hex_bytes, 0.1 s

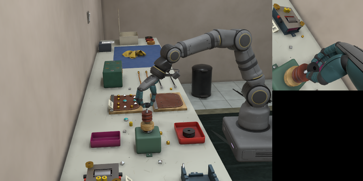R 23 493 1149, 0 100 0, -95 0 -31, 19, tips 14 22 104, 20 54 105, 5 54 105. Base. Camera 691, -1 35 94, 100 4 0

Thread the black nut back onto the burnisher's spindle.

802800814800800800F0D800800800800800800800800800800800800
